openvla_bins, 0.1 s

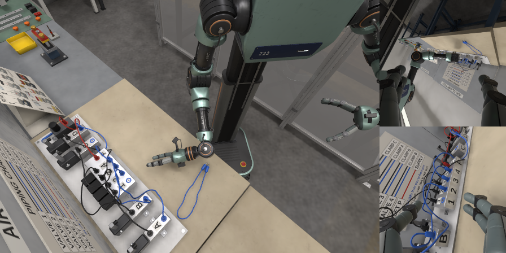R -157 155 892, -97 24 10, 10 -4 99, 74, tips 0 -46 146, 12 45 147, -12 45 147. L 527 -25 784, -94 6 34, 1 99 -16, 126, tips 0 75 145, 12 -74 147, -12 -74 147. Base. Camera 1780, 2 -51 -86

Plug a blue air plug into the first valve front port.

132 128 128 107 139 128 149 128 128 128 128 128 128 128 128 128 128 128 128 128 128 128 255 128 128 128 128 128 128 128 128 128 128 128 128
